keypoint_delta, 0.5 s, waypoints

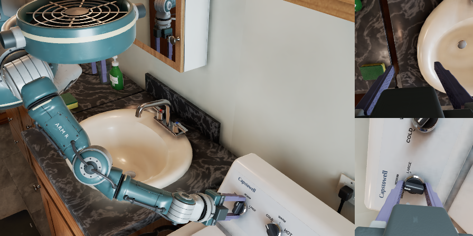R 170 777 750, 69 51 51, -31 85 -43, 41. L -306 698 1385, 0 100 0, 58 0 -81, 80. Camera 1799, 0 55 84, 100 -1 0

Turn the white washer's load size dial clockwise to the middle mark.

R499499499503491504496509494 L500500500
